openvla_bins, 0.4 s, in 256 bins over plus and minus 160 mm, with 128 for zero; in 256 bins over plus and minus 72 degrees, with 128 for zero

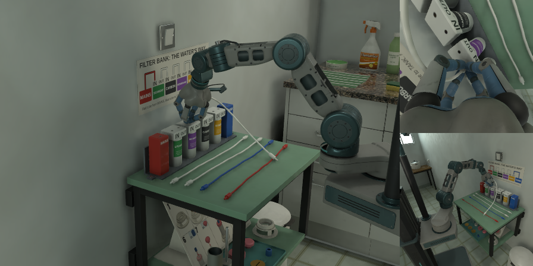R -41 -53 1772, -23 69 69, -45 55 -70, 6, tips 0 -15 155, 7 0 156, 0 10 157, -19 0 157. Camera 719, 1 -94 -34

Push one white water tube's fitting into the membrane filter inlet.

128 131 130 124 129 127 0 128 128 128 128 128 128 128 128 128 128 128 128
